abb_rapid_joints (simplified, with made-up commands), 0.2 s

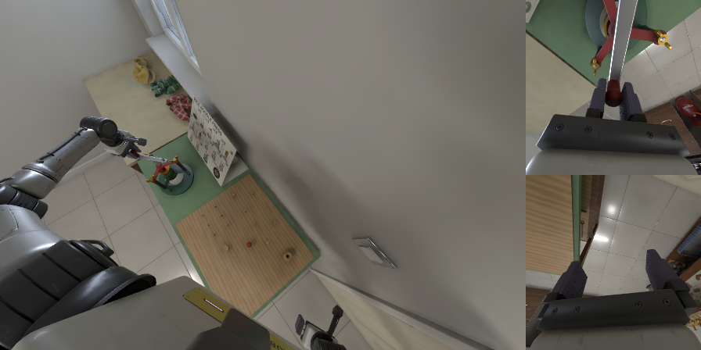R joints -58 15 -6 137 3 -78 15, 49 -248 202, 0 0 -100, 0 -100 0, 94. L joints -28 67 16 79 73 -74 -94, 286 704 285, -1 -1 -100, -97 -23 1, 24. Torso joints 617. Base. Head 27 68. Camera 210 27 961, 33 17 -93, 46 -89 0
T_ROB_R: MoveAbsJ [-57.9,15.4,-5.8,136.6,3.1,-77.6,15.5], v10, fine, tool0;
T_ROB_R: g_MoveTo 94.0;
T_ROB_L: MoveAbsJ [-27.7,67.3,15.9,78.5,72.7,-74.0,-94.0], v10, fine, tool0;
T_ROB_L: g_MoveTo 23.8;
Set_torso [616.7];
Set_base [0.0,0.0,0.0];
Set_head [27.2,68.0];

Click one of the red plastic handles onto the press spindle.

T_ROB_R: MoveAbsJ [-57.8,15.4,-5.7,136.9,3.2,-77.8,15.5], v10, fine, tool0;
T_ROB_L: MoveAbsJ [-27.8,67.2,16.0,78.6,72.6,-73.7,-93.8], v10, fine, tool0;
T_ROB_L: g_MoveTo 11.9;
